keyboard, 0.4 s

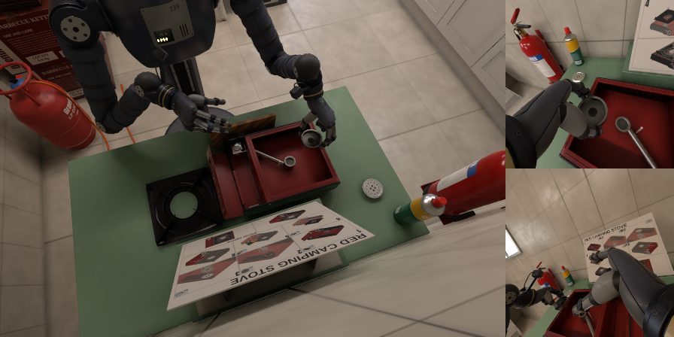R -72 593 402, 94 33 5, 17 -36 -92, 96, tips 15 -12 123, 24 105 124, 6 106 125, -10 40 66, -21 39 60. L 197 751 416, -20 92 -32, -85 -1 52, 61, tips 15 -8 125, 24 -84 125, 7 -84 125, -10 -42 56, -22 -41 51. Base. Camera 902, 1 92 38, 100 -1 0

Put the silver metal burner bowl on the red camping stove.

L> a50 f35 s31 e9 x15
